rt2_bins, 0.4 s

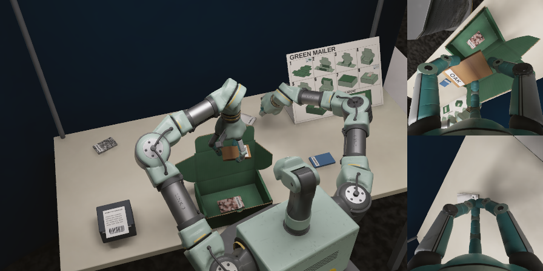R 704 -386 83, 61 -4 -79, -79 6 -61, 0, tips 0 -5 147, 6 4 147, -6 4 148. L 393 -30 307, 0 1 -100, 40 92 1, 58, tips 0 34 146, 34 -20 146, -32 -18 146. Base. Camera -487 510 1409, 63 -32 -70, -49 -87 -4

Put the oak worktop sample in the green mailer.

0 128 128 128 128 128 128 255 128 128 128 128 128 128 128 128 128 128 128 128 128 128 128 179 128 128 128 128 128 128 128 128 128 133 77 156
